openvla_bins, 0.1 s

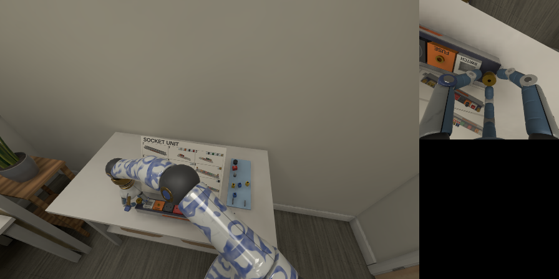R -330 283 779, 1 71 70, -96 -19 21, 33, tips 0 -24 146, 21 12 146, -21 13 147. Base. Camera 812, 0 -73 -69

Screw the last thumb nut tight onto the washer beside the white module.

128 129 128 128 96 98 60 128 128 128 128 128 128 128 128 128 128 128 128
